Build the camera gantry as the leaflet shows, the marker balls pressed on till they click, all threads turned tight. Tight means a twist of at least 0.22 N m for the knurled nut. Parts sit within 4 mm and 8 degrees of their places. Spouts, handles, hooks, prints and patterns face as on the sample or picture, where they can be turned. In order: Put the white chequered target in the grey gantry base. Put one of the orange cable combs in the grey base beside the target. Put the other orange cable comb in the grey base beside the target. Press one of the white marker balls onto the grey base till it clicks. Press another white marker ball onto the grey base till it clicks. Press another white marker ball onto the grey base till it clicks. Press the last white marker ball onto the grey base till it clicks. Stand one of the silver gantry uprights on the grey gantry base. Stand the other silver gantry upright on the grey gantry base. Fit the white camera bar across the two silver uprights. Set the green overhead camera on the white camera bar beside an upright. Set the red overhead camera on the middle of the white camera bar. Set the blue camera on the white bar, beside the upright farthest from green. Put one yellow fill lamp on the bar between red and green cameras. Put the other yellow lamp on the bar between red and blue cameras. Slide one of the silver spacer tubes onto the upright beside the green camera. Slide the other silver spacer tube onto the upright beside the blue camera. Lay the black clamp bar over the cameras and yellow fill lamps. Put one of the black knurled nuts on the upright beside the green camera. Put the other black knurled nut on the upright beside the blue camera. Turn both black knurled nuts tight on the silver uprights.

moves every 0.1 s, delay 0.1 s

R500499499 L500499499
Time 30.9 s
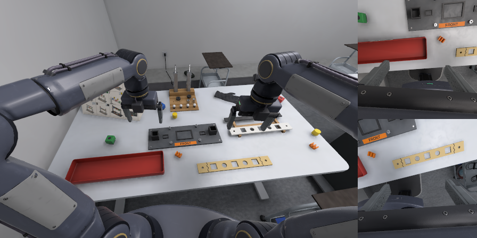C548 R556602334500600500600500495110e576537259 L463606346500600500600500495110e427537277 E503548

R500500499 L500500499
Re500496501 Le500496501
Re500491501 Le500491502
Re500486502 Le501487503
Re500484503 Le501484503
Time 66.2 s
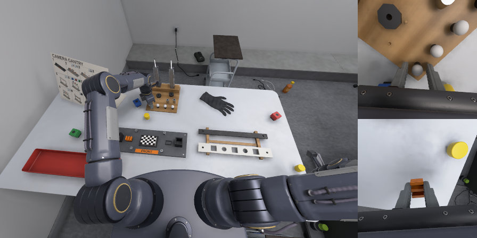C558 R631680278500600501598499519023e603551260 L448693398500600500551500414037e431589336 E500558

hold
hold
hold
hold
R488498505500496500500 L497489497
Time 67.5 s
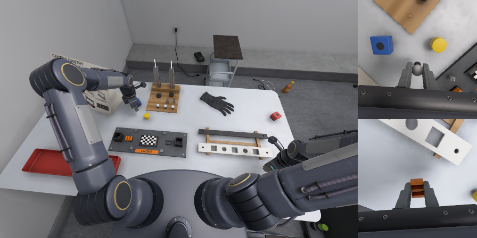C558 R602678294500600500588500547023e594545271 L430678380500600501551501414020e418568322 E500558

R451498526500487500500e490500524 L462495461
R451498526500487501500e488501527 L462495461
R452498525500488501500e487502529 L463495462
R452498524500488500500e486503528 L465496463
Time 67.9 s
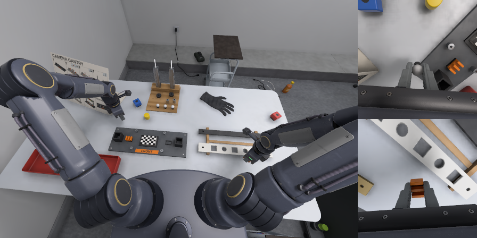C558 R580677305500600499577500564023e588544282 L414676363500600501551501414020e408560310 E500558

R450498523500488500500 L466497464
R450498519501489501500 L474501473
R449498516501489501500 L483503482
R449499514500489500500 L493503491
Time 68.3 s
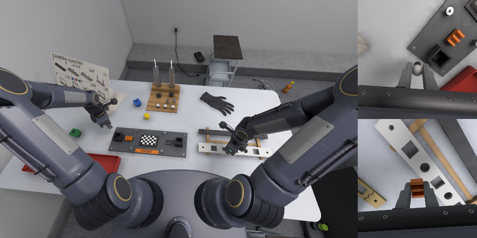C558 R556676316500600500562500578023e581546294 L399676348500600500551500414020e402555300 E500558

R447499513500489501500 L498500497
R447498513500489501500
R448498512500489500500
R447498512500488500500
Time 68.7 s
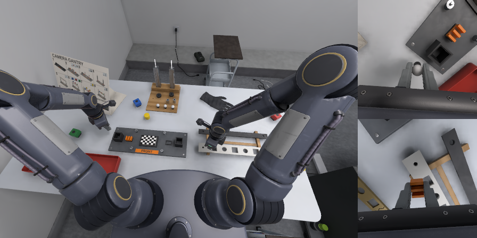C558 R533676322500600499549500587023e570548305 L398676347500600500551500414020e401555299 E500558

R447498511500488501500
R448498510501488501500
R448498509501488501500
R448498508500488501500
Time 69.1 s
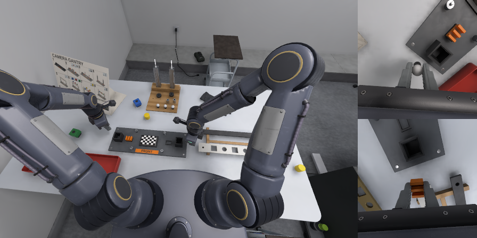C558 R510675326500600500532500595023e556552315 L398676347500600500551500414020e401555299 E500558

R449498508500488500500e472517518
R452501508500488500500
R458506507500490501500
R470517504500493501500
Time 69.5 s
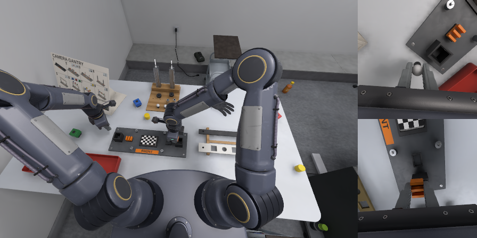C558 R488676330501600499514501599023e543560322 L398676347500600500551500414020e401555299 E500558

R481527503501496501500
R491528501501498501500 L501499499
R497521500
R500511500
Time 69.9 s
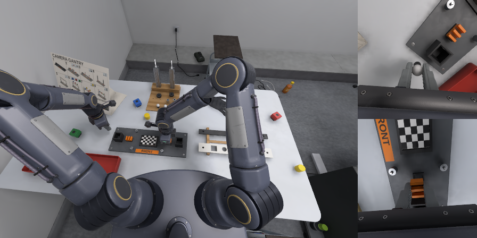C558 R481686331500600500509500600023e533568327 L398676347500600500551500414020e401555299 E500558

R501503499500500500500
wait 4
R501499500
L502499499
hold
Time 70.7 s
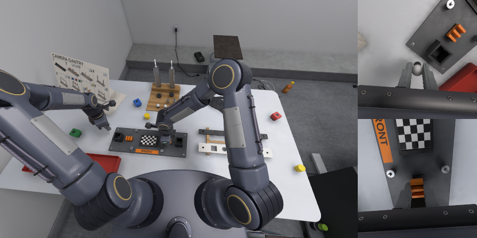C558 R481688331500600500509500600023e532570328 L398676347500600500551500414020e401555299 E500558

R501499499
hold
hold
R502502500
R502505501
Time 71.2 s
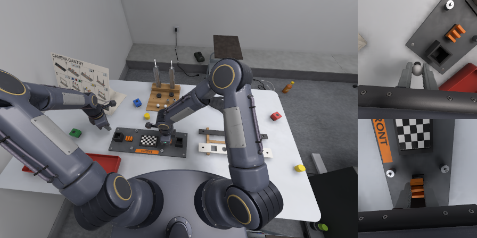C558 R481688331500600500509500600023e532570328 L399676347500600500551500414020e401555299 E500558

R502507501
R501508500
R501509499
R501510499
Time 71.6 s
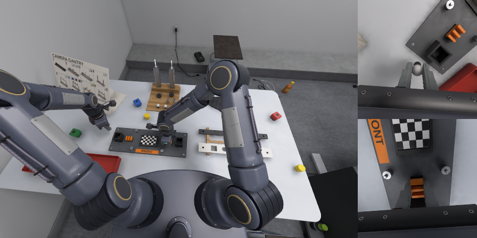C558 R481692332500600500509500600023e531572329 L399676347500600500551500414020e401555299 E500558

R501508499
hold
R501502499500500499500
R501500499
hold
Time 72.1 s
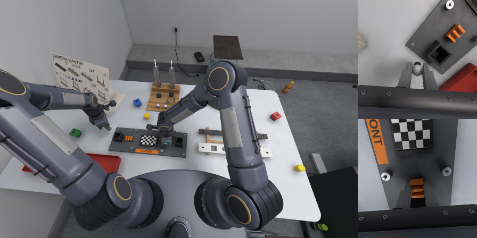C558 R481693332500600500509500600023e530573329 L398677347500600500551500414020e401556299 E500558

hold
R501500499500500500513
R501501499
hold
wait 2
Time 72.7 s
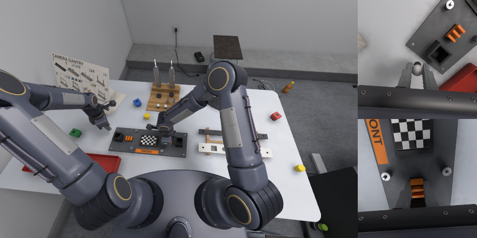C558 R481693332500600500509500600023e530573329 L399676347500600500551500414020e401555299 E500558

R501497499
R501488499
R502479499 L502498498
R506470499501501500500 L510495492
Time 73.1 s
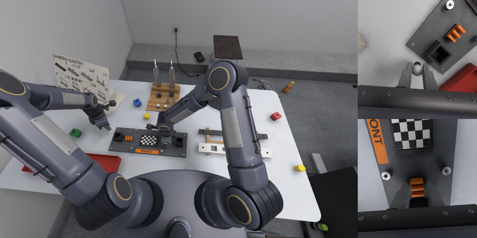C558 R481691332500600500509500600036e530572328 L399676347500600500551500414020e402555299 E500558

R512467499 L520492485
R521473499500503500500 L531493476
R529485499500505500500e529488493 L539497469
R538493499500506500500e531490494 L544499466
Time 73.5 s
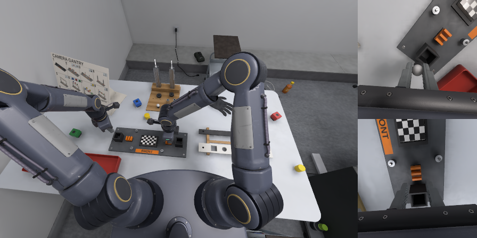C558 R486679332500600500511500599036e539563324 L406674341500600501551500414020e405551296 E500558

R543498499500506500500 L543501467
R544500499500507500500 L540507469
R541502499500506500500 L534515474e518502516
R530504500500505500500 L521518484
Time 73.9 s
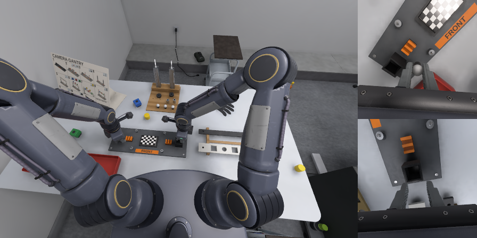C558 R503677332500600500520500598036e551558321 L424676327500600501551501414020e413546296 E500558

R520505500 L510517492
R510503499 L503511496
hold
R500499499
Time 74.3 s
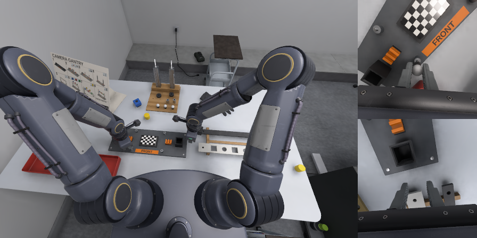C558 R513679332500600500525500597036e557557319 L430682323500600500551500414020e418549303 E500558

R500499499500501500500
hold
R500500499500500500500
hold
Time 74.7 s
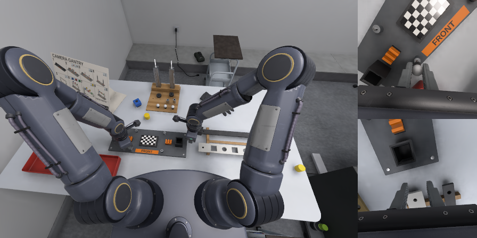C558 R513679332500600500525500597036e557557319 L430682323500600500551500414020e419549304 E500558

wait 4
L501501499
L501503499
L500504499
L500505499
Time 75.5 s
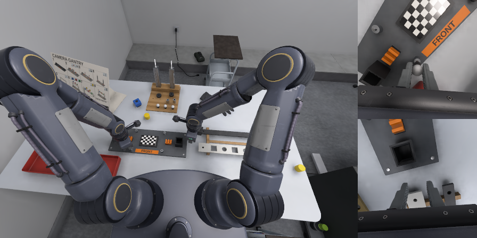C558 R512679332500600500525500597036e557557319 L430683323500600500551500414020e419549305 E500558

L500505499
L500505499
L500505499
L501505499
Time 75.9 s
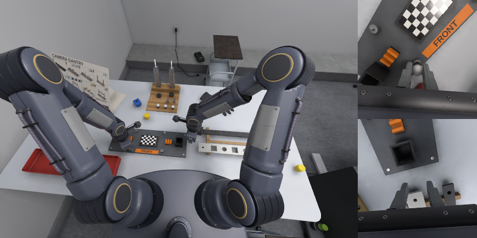C558 R512679332500600500525500597036e557557319 L430686323500600500551500414020e420551307 E500558

L501505499
L500505499
L500505499
R500500500 L500508499
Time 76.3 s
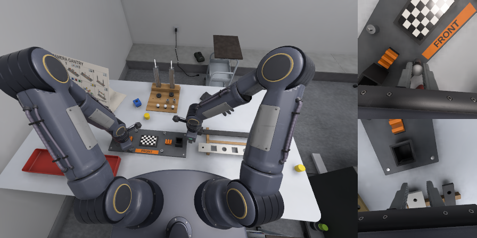C558 R512679332500600500525500597036e557557319 L430688323500600500551500414020e421552310 E500558

L500510499
L500500499
hold
hold
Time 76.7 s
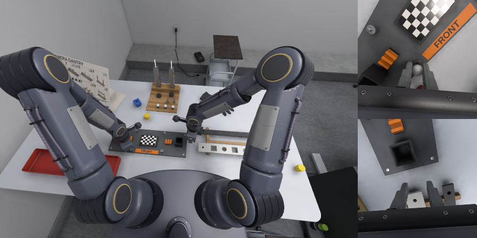C558 R512679332500600500525500597036e557557319 L430688323500600501551500414020e422552310 E500558

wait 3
L500498499
hold
L500497499
hold
hold
R512500498 L500498499499500501515
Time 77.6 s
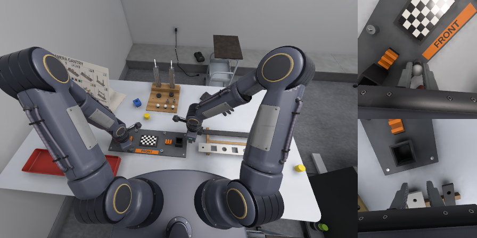C558 R512679332500600500525500597036e557557319 L430688323500600500551500414020e422552310 E500558

R525500498
R538500499
R546499500
R551499500
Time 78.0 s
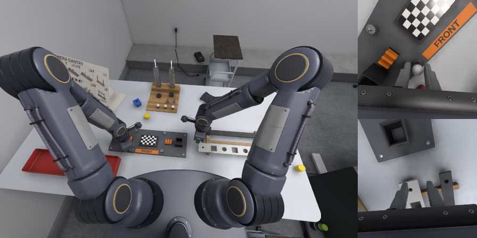C558 R525679332500600500525500597036e563556316 L430688323499600500551500414033e422552310 E500558

R552500499 L501497499
R550500499 L501487499
R546499499 L500477499
R536499499 L502473502
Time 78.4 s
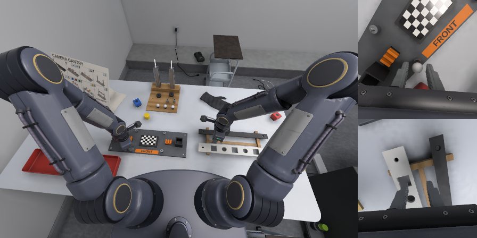C558 R547679332500600500525500597036e578554308 L430684323499600500551500414035e420551307 E500558

R524500499 L505476507
R513500500 L512485520
L519494531
L524500540
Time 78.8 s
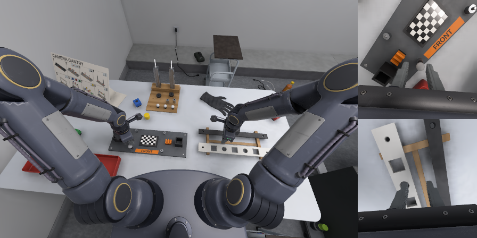C558 R556679333500600500525500597036e584553303 L434676329499600500551500414035e417546299 E500558

L527502544
L528504545
R500499498 L527505544
L527504544
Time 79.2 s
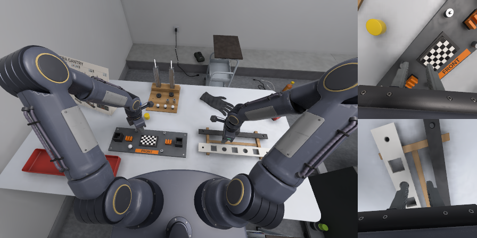C558 R555679332500600500525500597036e584553303 L445677348499600499551500414035e423552310 E500558

L527504545
L527504544
L528504545
L527504545
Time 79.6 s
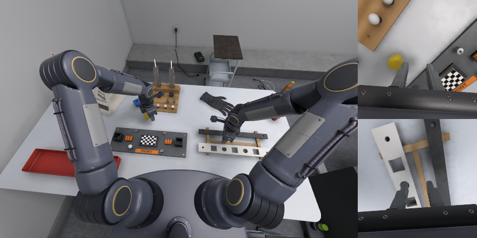C558 R556679332500600500525500597036e584553303 L457679368499600499551499414035e430561321 E500558

L526504544
L526504543
L524504540501501500500
L519503531
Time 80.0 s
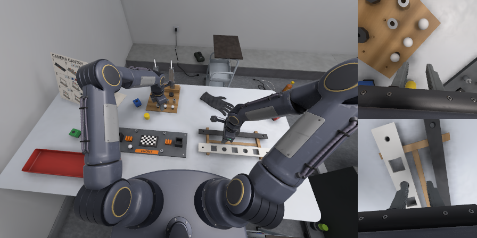C558 R555679332500600500525500597036e584553303 L468681387499600499551499414035e439574331 E500558

L513501521
L506500511
hold
L499499499
